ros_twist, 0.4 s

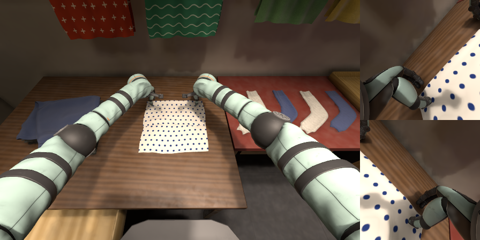R 708 -83 773, 0 0 -100, 100 0 0, 31, tips 12 18 105, 18 61 105, 4 62 105. L 706 140 773, 0 0 -100, -100 0 0, 31, tips 12 -18 104, 18 -62 105, 4 -62 105. Base. Head 0 43. Camera 159 0 1326, 61 0 -79, 0 -100 0

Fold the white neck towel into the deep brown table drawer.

right_twist: {linear: {x: -0.012, y: -0.001, z: 0.000}, angular: {x: 0.00, y: 0.00, z: 0.00}}
right_gripper: {position: 0.016}
right_thumb: {thumb_x: -0.002, thumb_y: -0.002, thumb_z: 0.002}
right_index: {index_x: 0.000, index_y: -0.006, index_z: 0.002}
right_middle: {middle_x: 0.000, middle_y: -0.008, middle_z: 0.002}
left_twist: {linear: {x: -0.010, y: 0.000, z: 0.000}, angular: {x: 0.00, y: 0.00, z: 0.00}}
left_gripper: {position: 0.016}
left_thumb: {thumb_x: -0.002, thumb_y: 0.000, thumb_z: 0.000}
left_index: {index_x: 0.000, index_y: 0.008, index_z: 0.000}
left_middle: {middle_x: 0.000, middle_y: 0.012, middle_z: 0.000}
cmd_vel: {linear: {x: 0.000, y: 0.000}, angular: {z: 0.000}}
head: {pan: 0.00, tilt: 0.00}
